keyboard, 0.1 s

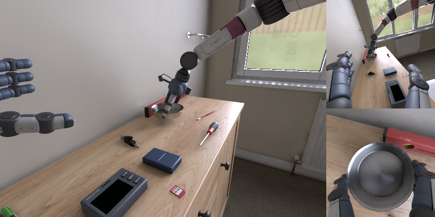R 14 268 729, -40 91 9, 20 0 98, 126, tips 0 -83 140, 23 76 145, 0 80 143, -23 77 143. L -189 64 244, 64 7 77, 72 29 -63, 126, tips 0 76 145, 23 -74 147, 0 -74 147, -23 -74 147. Camera 326, -1 34 94, 100 2 0

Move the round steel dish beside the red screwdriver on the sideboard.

R> d1 r5 s7
